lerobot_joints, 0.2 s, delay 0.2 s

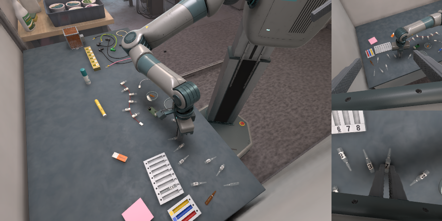R joints 35 58 -49 115 -117 93 -64, 483 -367 17, 0 0 -100, -94 -35 0, 10. L joints 159 20 -135 130 -3 5 -34, 461 -69 498, 29 -71 -64, -92 -39 1, 128. Torso joints 797. Camera 852 -386 652, -62 -7 -78, -14 99 2
{"right_j1.pos": 34.6, "right_j2.pos": 58.1, "right_j3.pos": -48.6, "right_j4.pos": 115.4, "right_j5.pos": -117.1, "right_j6.pos": 92.9, "right_j7.pos": -64.4, "right_grip.pos": 8, "left_j1.pos": 159.0, "left_j2.pos": 20.1, "left_j3.pos": -135.1, "left_j4.pos": 129.7, "left_j5.pos": -3.3, "left_j6.pos": 5.5, "left_j7.pos": -34.2, "left_grip.pos": 100, "t1.pos": 797.1}

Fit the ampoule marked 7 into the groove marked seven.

{"right_j1.pos": 35.3, "right_j2.pos": 58.4, "right_j3.pos": -48.3, "right_j4.pos": 115.8, "right_j5.pos": -116.2, "right_j6.pos": 93.7, "right_j7.pos": -64.2, "right_grip.pos": 6, "left_j1.pos": 159.0, "left_j2.pos": 20.1, "left_j3.pos": -135.1, "left_j4.pos": 129.7, "left_j5.pos": -3.3, "left_j6.pos": 5.5, "left_j7.pos": -34.2, "left_grip.pos": 100, "t1.pos": 797.1}
